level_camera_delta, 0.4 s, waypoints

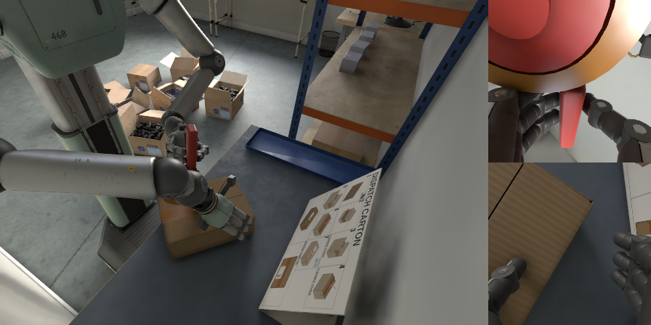R -18 643 384, 36 91 20, 81 -19 -56, 91, tips 0 -55 144, 23 53 147, 0 53 146, -23 53 147. L -120 459 455, 36 -32 -88, 93 12 34, 16, tips 0 18 144, 23 -15 146, 0 -15 146, -23 -15 145. Base. Camera 776, 3 72 70, 100 -4 0

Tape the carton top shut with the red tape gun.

R500509501503499494501t500498500i500501501m500499500r500500500 L570502525499500502485t500472486i500520491m500518492r500514494
